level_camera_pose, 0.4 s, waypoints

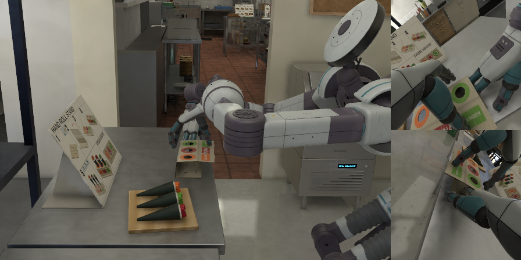R -2 667 1748, -2 100 9, -25 8 -97, 59, tips 89 108 107, 47 181 114, 9 195 119. L -5 582 1602, 6 100 -1, 100 -6 -4, 119, tips 22 13 152, 30 -126 155, 5 -126 154. Base. Camera 660, 1 31 95, 100 -2 0
R500667687498600509475508403059t500500500i500500500m500500500 L499646650506600499600494496119t500500500i500500500m500500500 B500500500

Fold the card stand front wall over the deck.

R500671688504598522476522405044m501467530 L498652651504600499600496496098t500487503i500502501m500502501
